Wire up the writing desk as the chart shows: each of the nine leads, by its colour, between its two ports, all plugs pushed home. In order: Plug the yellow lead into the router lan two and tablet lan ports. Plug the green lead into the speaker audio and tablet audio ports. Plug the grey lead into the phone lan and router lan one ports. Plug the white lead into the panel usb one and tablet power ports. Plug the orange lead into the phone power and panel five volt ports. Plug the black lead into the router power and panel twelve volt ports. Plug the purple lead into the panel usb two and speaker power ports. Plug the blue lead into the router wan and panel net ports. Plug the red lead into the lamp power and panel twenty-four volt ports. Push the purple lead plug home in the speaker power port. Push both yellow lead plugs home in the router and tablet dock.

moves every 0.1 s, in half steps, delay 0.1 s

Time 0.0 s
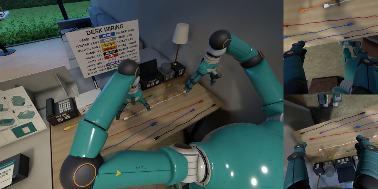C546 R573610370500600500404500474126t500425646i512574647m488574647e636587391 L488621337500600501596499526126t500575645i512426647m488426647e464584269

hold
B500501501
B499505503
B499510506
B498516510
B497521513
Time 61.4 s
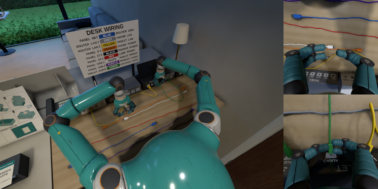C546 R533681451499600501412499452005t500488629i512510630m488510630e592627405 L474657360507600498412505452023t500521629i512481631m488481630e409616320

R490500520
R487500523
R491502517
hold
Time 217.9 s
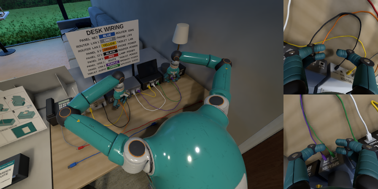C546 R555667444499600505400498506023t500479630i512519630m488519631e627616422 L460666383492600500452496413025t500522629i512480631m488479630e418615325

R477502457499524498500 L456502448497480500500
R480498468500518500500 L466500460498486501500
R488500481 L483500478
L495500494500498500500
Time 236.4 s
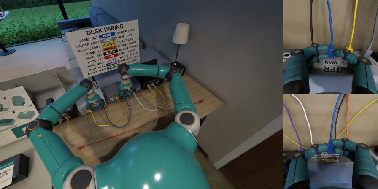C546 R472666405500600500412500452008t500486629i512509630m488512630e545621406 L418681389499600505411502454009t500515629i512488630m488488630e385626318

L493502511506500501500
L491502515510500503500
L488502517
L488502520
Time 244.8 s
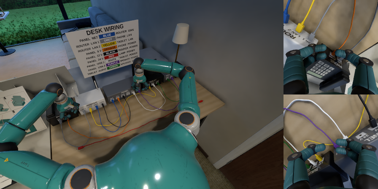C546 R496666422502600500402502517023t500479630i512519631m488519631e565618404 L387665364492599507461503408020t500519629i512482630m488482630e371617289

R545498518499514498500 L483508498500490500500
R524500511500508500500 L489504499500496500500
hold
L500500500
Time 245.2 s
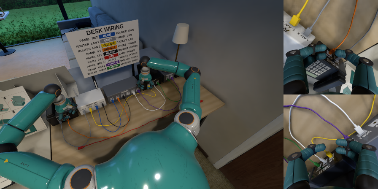C546 R504666425501600499404502527023t500479630i512519631m488519631e573618402 L384666364492600505467502406020t500519629i512482630m488482630e371617288

hold
R500500500 B499500500
B493497500
B482493500
B469489500
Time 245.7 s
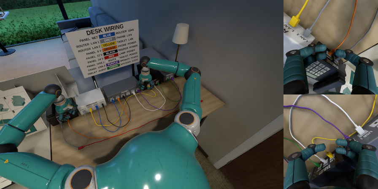C546 R505667424502600499404502527023t500479630i512519631m488519631e574618402 L386667363492600505466502406020t500519629i512482630m488482630e372617287

B458485500
B449482500
B444480501
B442479501
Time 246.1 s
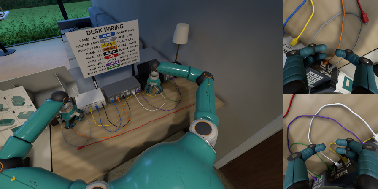C546 R521666411502600499404502527023t500479630i512519631m488519631e588618390 L402667349492600505466502406020t500519629i512482630m488482630e386617276

B442480500
B446481500
B453484500
B463487501
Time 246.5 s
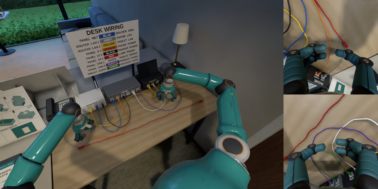C546 R541666393501600500404502527023t500479630i512519631m488519631e608618373 L422666332491599506467503406020t500519629i512482630m488482630e406617258

B475491500
B488495500
hold
hold
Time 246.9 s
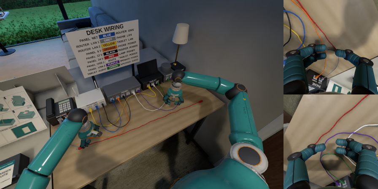C546 R549666387501600500404501527023t500479630i512519631m488519631e618618365 L429666325491599506467503406020t500519629i512482630m488482630e416617250

hold
hold
hold
hold
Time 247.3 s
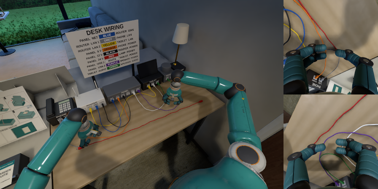C546 R548666388502600499404502527023t500479630i512519631m488519631e617618365 L429666326492599506467502406020t500519629i512482630m488482630e415617250

R501500502t500502500i500499500m500499500 L497500500500498500500
R518500506500506500500 L489500499499490498500
R537500512500516500500 L479500496499482498500
R558500518500524500500i500499500 L473500495498476497500
R575500525500530500500 L469500493498474497500
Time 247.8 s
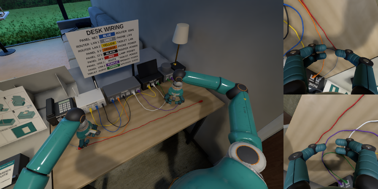C546 R552666389502600499405502532021t500481630i512519631m488519631e621617364 L426666325492600504473502404020t500519629i512482630m488482630e415617250

R586500529500534500500 L469500493499474496500
R590500531501536502500 L469500493500474497500
R592500530501536502500 L471504495499472498500
R592500530500536500500 L471506495498472497500
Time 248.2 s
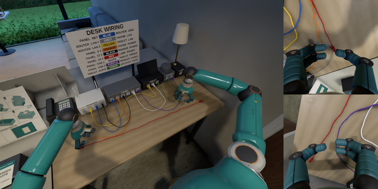C546 R570666395501600499416501554020t500481630i512518631m488519631e634616358 L420666324494600502493502400020t500519629i512482630m488482630e415618248

R592500530502536499500 L471510495499474496500
R590502531502536499500 L473514495500474497500
R590506531500538500500 L479520496500472497500
R588512528500536500500 L482524496500472497500
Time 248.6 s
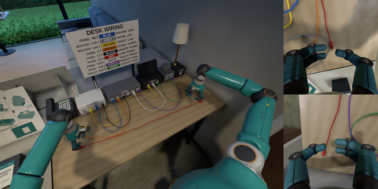C546 R590667401500600500434500575020t500481630i512518631m488519631e644614350 L414668323497600500514501401020t500519629i512482630m488482630e415619248

R574526523502532499500 L483526498499474496500
R559538520502528499500 L485526497499476496500
R541536514500520500500 L488526497500480497500
R527526509500512500500 L490520497502488499500
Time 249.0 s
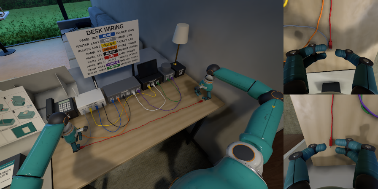C546 R606672407500600500454500589020t500481630i512518631m488518631e649613346 L410674322500600499533500406020t500519629i512482630m488482630e414621247

R514514505 L494510499500494500500
hold
hold
hold
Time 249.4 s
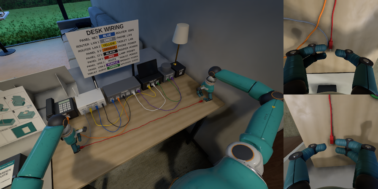C546 R610675408500600500459500591020t500481630i512518631m488518631e649613345 L409677322500600500539500408020t500519629i512482630m488482630e414622247

hold
hold
L498500501
R498500501
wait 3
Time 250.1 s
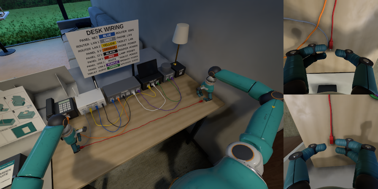C546 R610675408500600500459500591020t500481630i512518631m488518631e649613345 L409677322500600500539500408020t500519629i512482630m488482630e414622247

R500506500 L487506493e499494488
R500510500 L472514484
R500514500500502500500 L464516480
R500516503 L461518480
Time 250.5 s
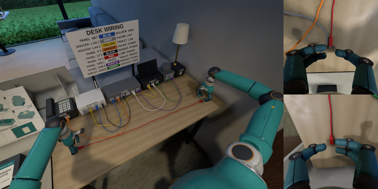C546 R610677408500600500459500591020t500481630i512518631m488518631e649613345 L405679320500600500539500408020t500519629i512482630m488482630e414622246

R500520503 L464518480
R500522503 L466518483
R500522503 L475526487
R501522502500502500500 L485536491
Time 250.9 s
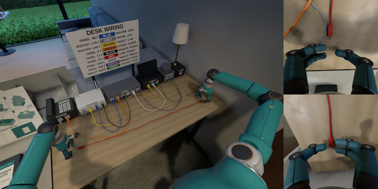C546 R610681409500600500460500592020t500481630i512518631m488518631e649614346 L397683316500600500539500408020t500519629i512482630m488482630e413623243

R500520500 L501536502
R500518500 L516528510
R501516502 L528516516
R501514502e499494498 L536506520
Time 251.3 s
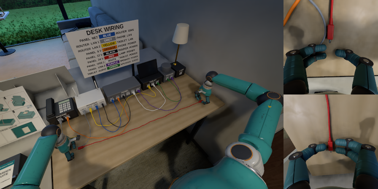C546 R610685409500600500461500592020t500481630i512518631m488518631e649615347 L399689317500600500539500408020t500519629i512482630m488482630e413626243

R500510500 L541502524
R500508500 L540502522
R500510500 L535500516
R500506500 L529498511i500500501
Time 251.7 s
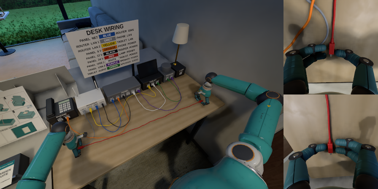C546 R610688409500600500461500592020t500481630i512518631m488518631e648615347 L406690321500600500539500408020t500519629i512481630m488482630e414627246

L517498505
L506498501i500501500
hold
hold
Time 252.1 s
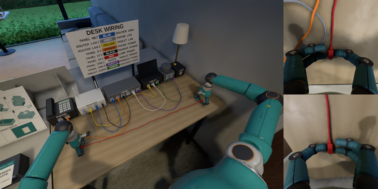C546 R610688409500600500461500592020t500481630i512518631m488518631e648615347 L409689322500600500539500408020t500519629i512481631m488482630e414627247

Rm500499500
R500502500
Rt500504500i500496500m500496500 Lt500496500i500504500m500504500
R500500500t500505500i500495500m500495500 Lt500495500i500505500m500505500
